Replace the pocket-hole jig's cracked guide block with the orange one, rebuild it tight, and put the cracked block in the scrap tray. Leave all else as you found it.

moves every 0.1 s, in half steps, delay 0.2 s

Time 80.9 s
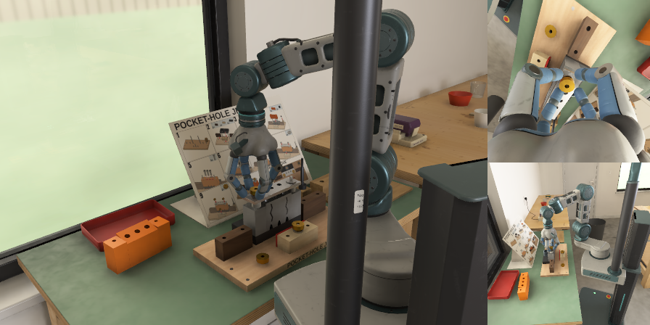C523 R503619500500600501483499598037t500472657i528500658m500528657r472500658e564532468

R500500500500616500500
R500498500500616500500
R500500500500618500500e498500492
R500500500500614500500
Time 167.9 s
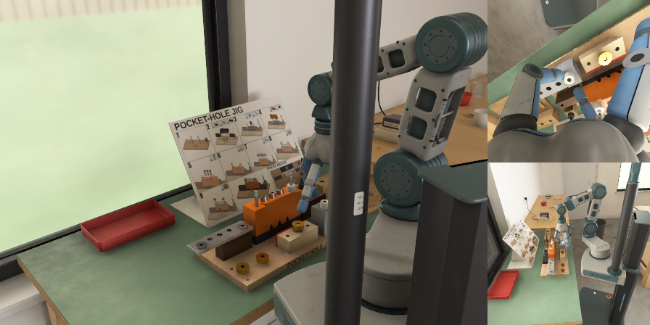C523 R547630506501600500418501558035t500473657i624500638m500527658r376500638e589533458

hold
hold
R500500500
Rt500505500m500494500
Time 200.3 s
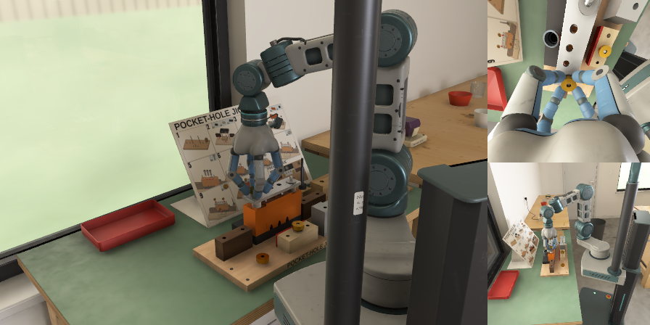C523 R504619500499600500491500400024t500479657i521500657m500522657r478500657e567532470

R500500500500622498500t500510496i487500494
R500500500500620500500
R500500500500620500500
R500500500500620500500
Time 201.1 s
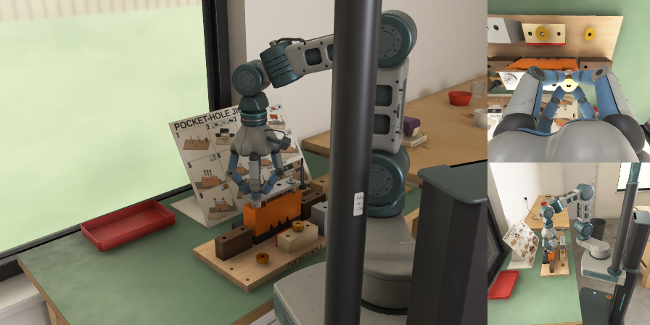C523 R504619500500600500405500530024t500479657i521500657m500522657r479500657e567532470

R500500500500620500500
R500500500500620500500
R500500500500620500500e502498502
R502500500500620500500
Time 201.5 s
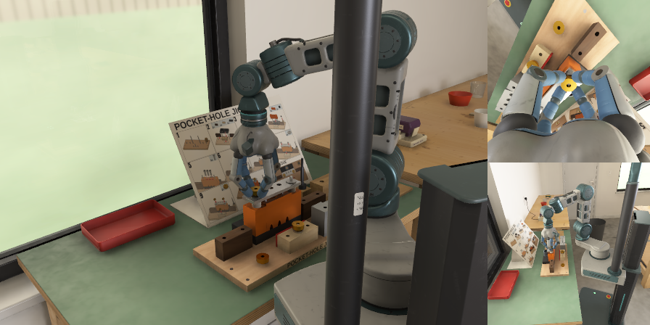C523 R504619500500600500463500593024t500479657i521500657m500522657r479500657e566532469

R502500500500622500500
R500500500500622500500
R502500500500620500500
R502500500500620500500
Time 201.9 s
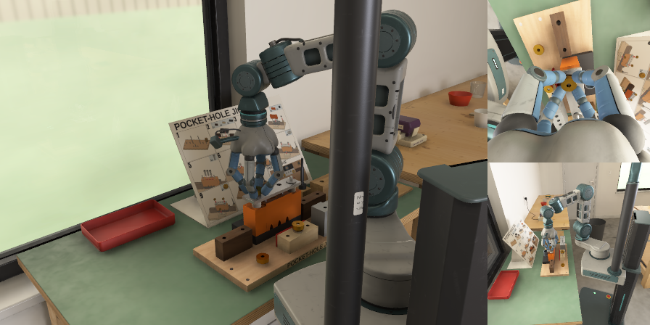C523 R504619500500600500550500587024t500479657i521500657m500522657r479500657e566532469

R502500500500620500500
R502500500500612500500
R502500500500598500500
R502500500500560500500
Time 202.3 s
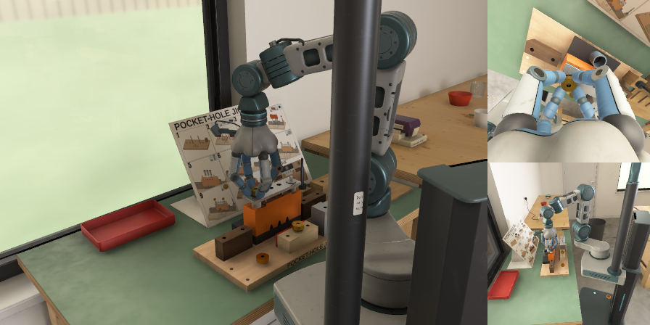C523 R504619500500600500598500519024t500479657i521500657m500521656r479500657e565532467

hold
hold
R502500500500500498500
hold
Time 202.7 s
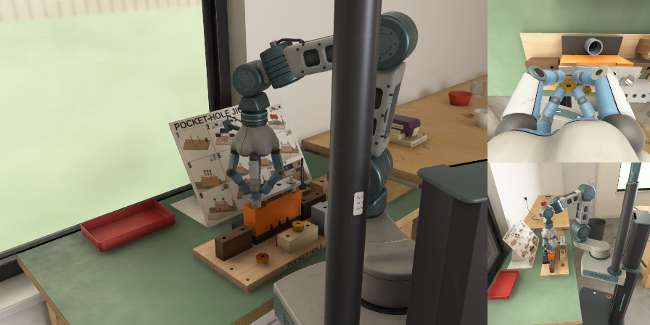C523 R504619500499600500600501492024t500479657i521500657m500521656r479500657e565533466

hold
R502498500500496500500t500507497i490500495m500490496r511500495
R502500500500490500500t500503499i497500499m500497499r504500499
R502500500500466500500t500499500i501500500m500501500r499500500
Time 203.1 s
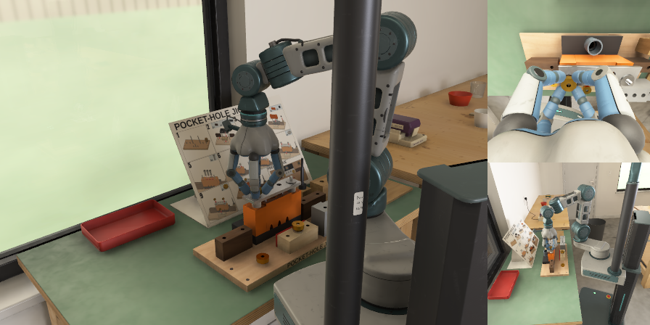C523 R504619500500600500600500492024t500479657i521500657m500521657r479500657e565533466

R502500500500438500500t500497500i503500500m500503500r497500500
R500500500500408500500t500496500i504500500m500505500r495500500
R500500500500388500500i504500500m500504500
R500500500500380500500t500497500i502500500m500501500
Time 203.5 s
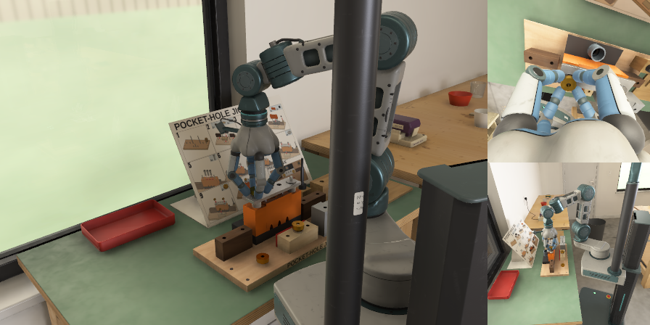C523 R505619500500600500594500534030t500476658i524500657m500524657r476500657e565532467

R500500500500380502500i501500500m500501500
R500498500500380502500i501500500
R500498500500380500500m500501501
R500500500500380500500m500501501
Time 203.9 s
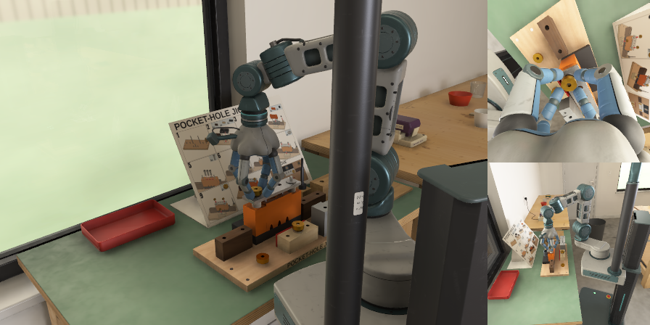C523 R505619500499600500534500594035t500473658i526500657m500526657r473500657e566532468

R500500500500380500500
R500500500500380500500r499500500
R500500500500380500500
R500500500500380500500
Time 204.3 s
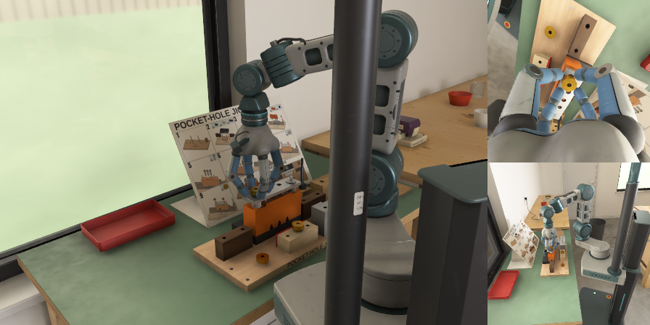C523 R505619500500600500448500585036t500473658i527500657m500527658r473500657e566532469

R500500500500380500500
R500500500500378500500
R500500500500380500500
R500500500500380500500
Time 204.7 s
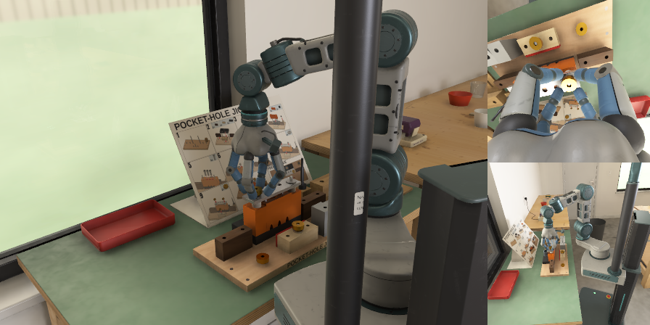C523 R504619500500600500401500513036t500473658i527500657m500527658r472500658e567532470

R500500500502380500500
R500500500502380500500
R500500500500380500500
R500500500500380500500
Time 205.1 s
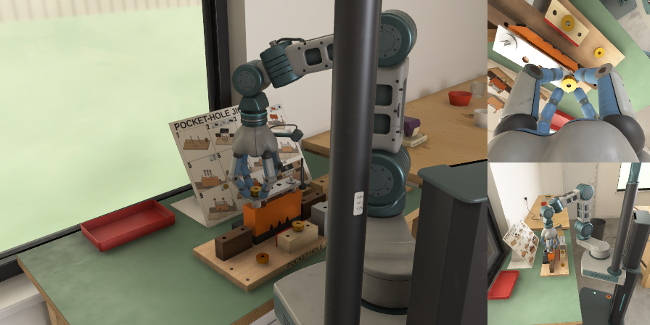C523 R505619500500600500427500431036t500473658i527500657m500527658r472500658e567532470

R500500500500380500500
R500500500500380502500
R500500500500380502500
R500500500500388500500
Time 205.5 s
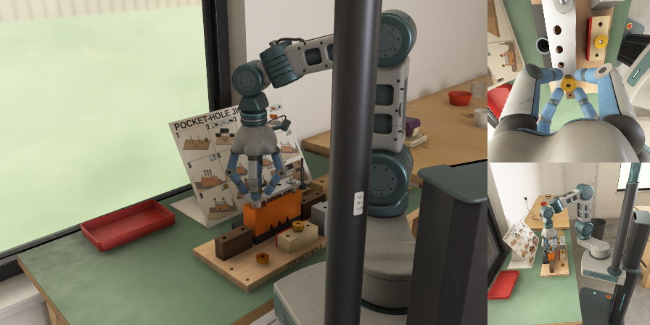C523 R504619500500600500508500400036t500473658i527500657m500527658r472500658e567532471

R500498500500402500500
R500500500500440500500
hold
hold
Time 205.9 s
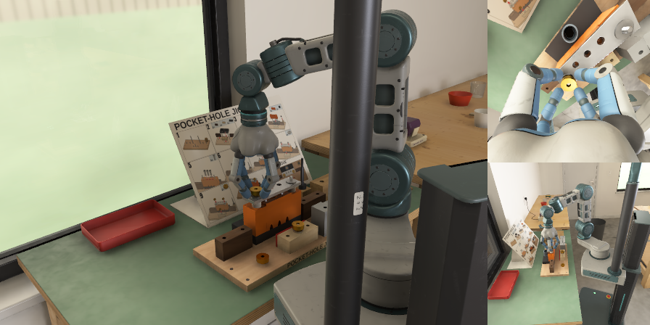C523 R504619500500600500569500427036t500473658i527500657m500527658r472500658e567532471

R500500500500500500500
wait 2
Rt500506500i496500500m500494500r505500500
R500500500500502500500
Rt500506500i496500500m500494500r505500500
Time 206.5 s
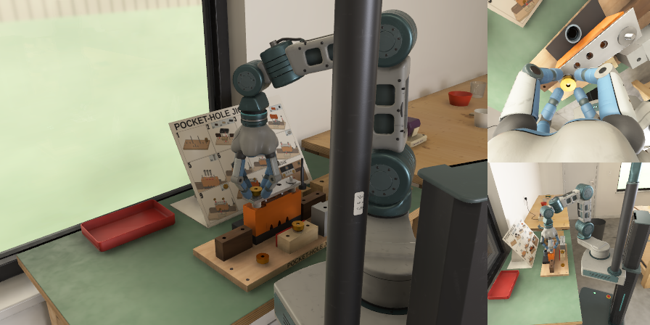C523 R505619500500600500570500428036t500473658i527500657m500527658r472500658e567532471

R500500500500508500500t500500499i496500501m500494500r505500500
R500500500500534500500t500500499i496500500m500499499r505500500
R500500500500562500500t500502499i499500500m500498499r501500500
R500500500500590500500t500507498i495500497m500493497r506500497
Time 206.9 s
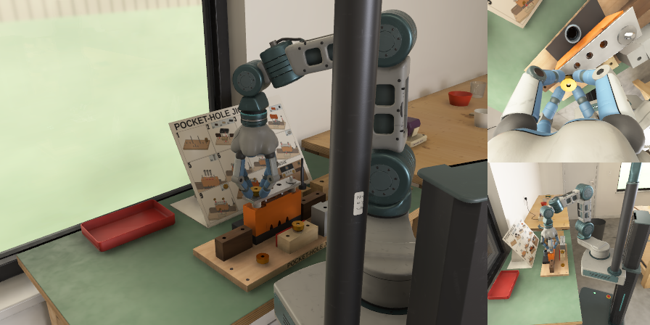C523 R504619500500600500565500424027t500477658i523500658m500522659r477500658e567532471

R500500500500610500500t500510496i489500494m500486494r512500494
R500500500500618500500t500512495i485500492m500482491r516500491
R500500500500620500500i486500493m500483492r516500492
R500498500500622498500e501500504
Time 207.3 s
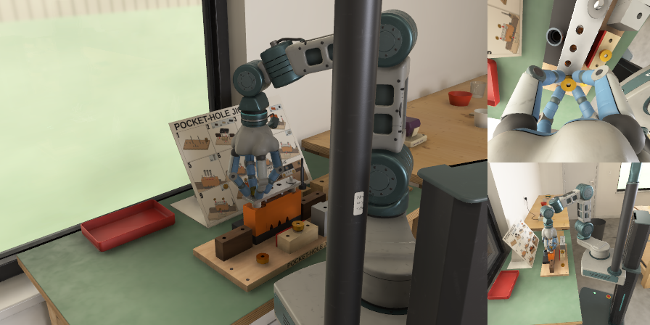C523 R504619500499600500502500400024t500478657i521500657m500521658r478500658e567532470

R500498500500622498500r515500493
R502498500500620500500
R500498500500620500500
R502498500500620500500
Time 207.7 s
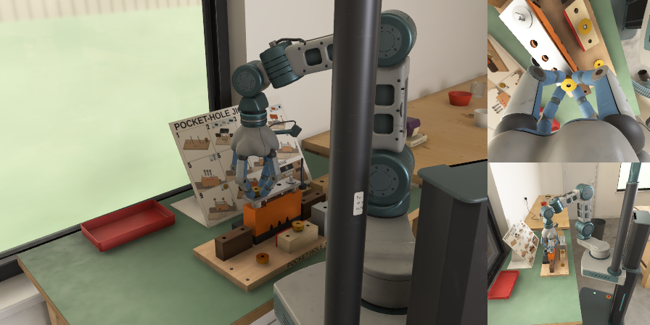C523 R504619500500600500423500436023t500479657i521500657m500521658r479500657e567532471

R502498500500620500500
R502498500500622500500
R502498500498622500500
R502498500498620500500
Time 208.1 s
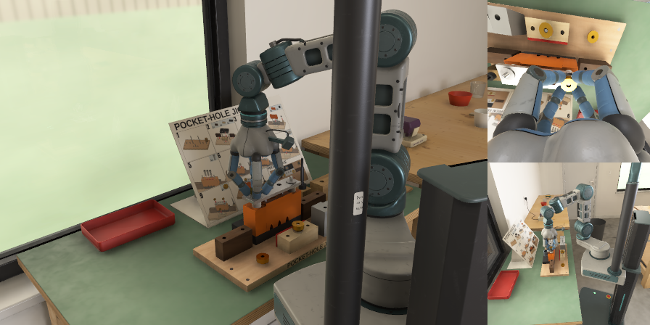C523 R504619500500600501402500519023t500479657i521500657m500521658r479500657e567532470

R502498500500620500500
R502498500500620500500
R502498500500620500500e500500502
R502498500500622500500
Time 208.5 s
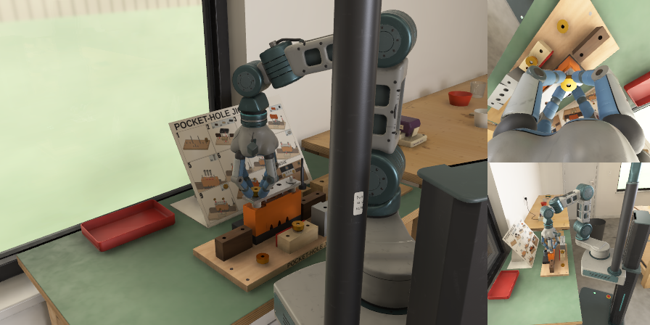C523 R504619500500600500453500588023t500479657i521500657m500521658r479500657e566532469

R502498500500622500500
R502498500500620500500
R502498500500620500500
R502498500500620500500
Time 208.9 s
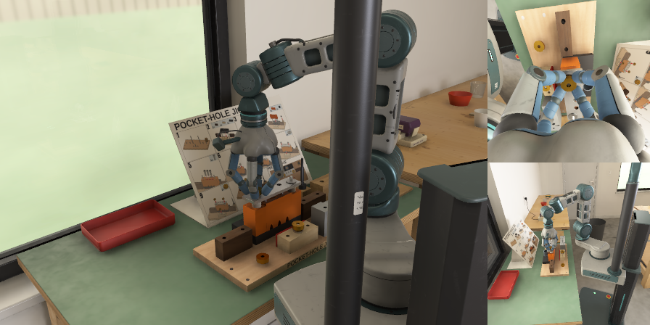C523 R504620500500600500540500592023t500479657i521500657m500521658r479500657e566532469

R500498500500620500500
R500498500500612500500
R500498500500598500500
R500498500500560500500
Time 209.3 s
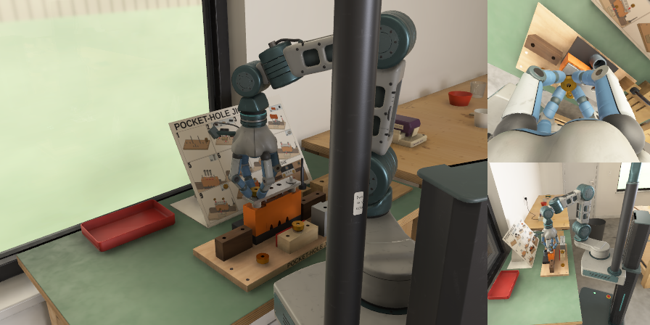C523 R504620500500600500598500519023t500479657i521500657m500521658r479500657e565532467

hold
hold
hold
hold
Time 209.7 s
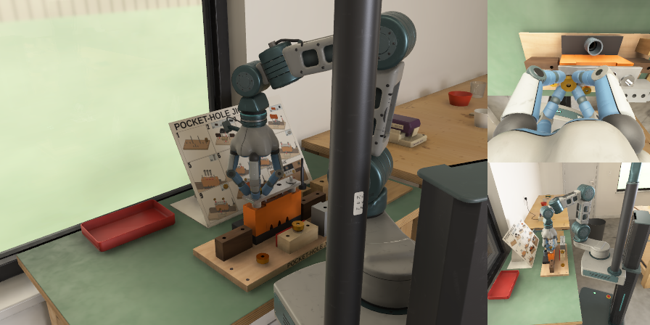C523 R504620500500600500600500492023t500479657i521500657m500521658r479500657e564533466

hold
R500496498
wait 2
Rt500505498i493500497m500491496r508500497
R500496500500492500500t500499500i499500500m500499500r499500500
R500496500500466500500t500498500i502500500m500502500r498500500
R500498498500438502500t500496500i504500500m500504500r496500500
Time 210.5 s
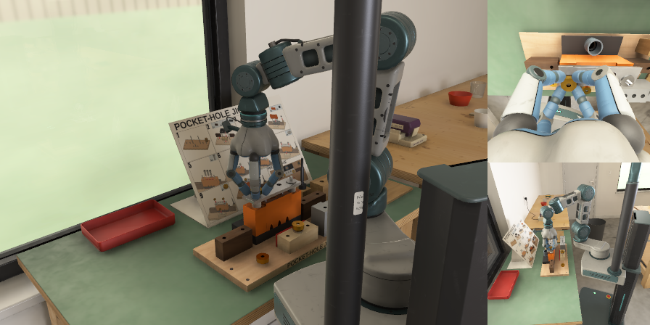C523 R504619500500600500600500495025t500478657i522500657m500522658r478500658e564533467

R500500500500410502500t500496500i505500500m500504500r496500500
R502500500500392500500
R500500500500382500500t500498500i502500500m500503500
R500500500500380500500m500502499r499500500
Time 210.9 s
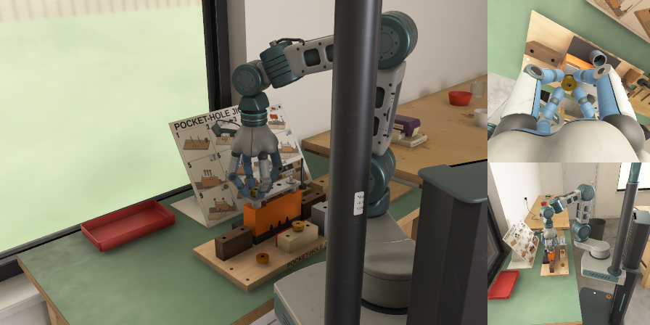C523 R504619500500600500585500553033t500474658i526500657m500526658r474500658e565532467

R500500500500380500500r499500500
R500500500500380500500
R500500500500378500500i501500500
R500500500500378500500
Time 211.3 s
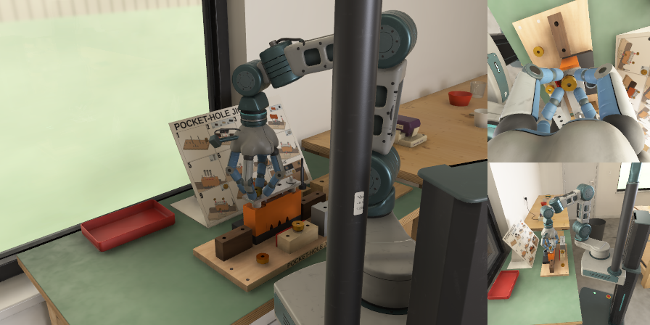C523 R504619499500600500512500599036t500473657i527500657m500527657r473500658e566532469

R500500500500380500500
R500500500500380500500
R502500500500380500500
R500500500500380500500
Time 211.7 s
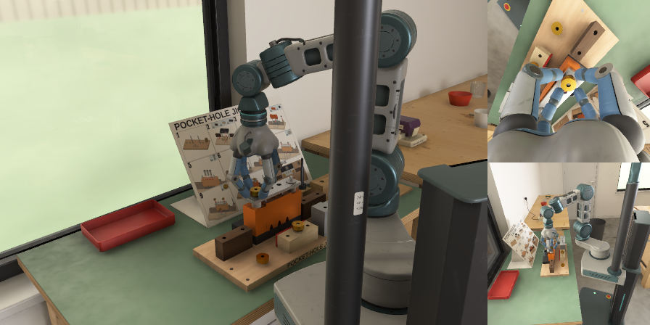C523 R504619499500600500430500572036t500473657i528500657m500527657r473500658e566532470

R500500500500380500500
R500500500500380500500
R500500500500380500500
R500498500500380500500
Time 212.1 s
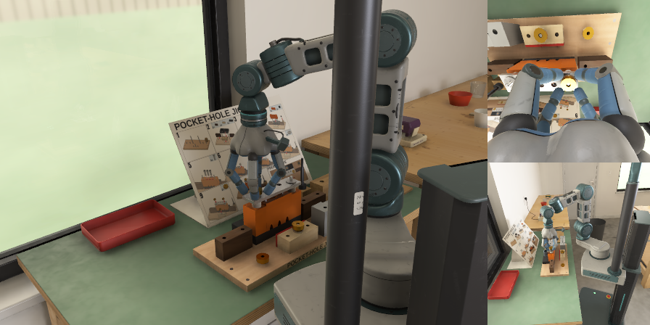C523 R504619499500600500400500491036t500473657i528500657m500527657r473500658e567532470

R500498500500380500500
R500500500500380502500
R500502500502380502500
R500500500502380500500
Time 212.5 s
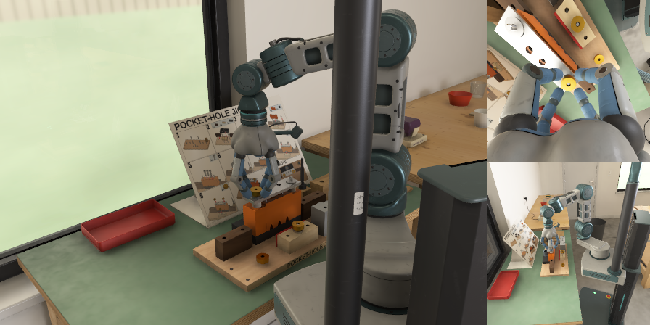C523 R504619500500600499444499417036t500473657i528500657m500527657r473500658e567532471

R500500500500380500500
R500500500500380500500
R500500500500388500500
R500498500500402500500
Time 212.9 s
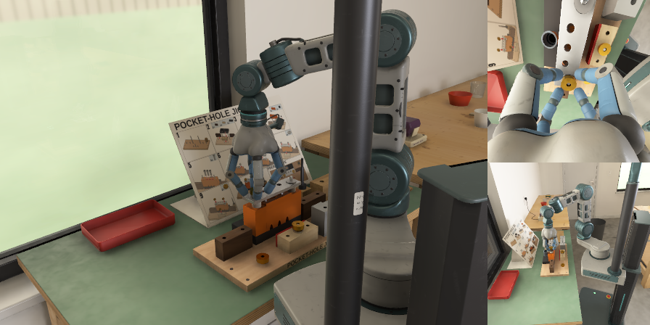C523 R504619500500600500529500404036t500473657i528500657m500527657r473500658e567532471

R500500500500440500500
R502500500
hold
hold
